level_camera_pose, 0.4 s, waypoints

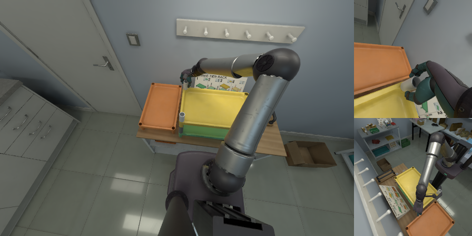R 63 620 620, 0 100 0, -59 1 81, 40, tips 16 17 124, 25 72 125, 7 72 125, -10 43 56, -21 40 53. Base. Camera 958, 0 88 48, 100 0 0
R516655405500600500441501581040t500500500i500500500m500500500r500500500l500500500 B500500500

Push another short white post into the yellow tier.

R517644404500600500441500581066t500489500i500517500m500515501r500498508l501499506
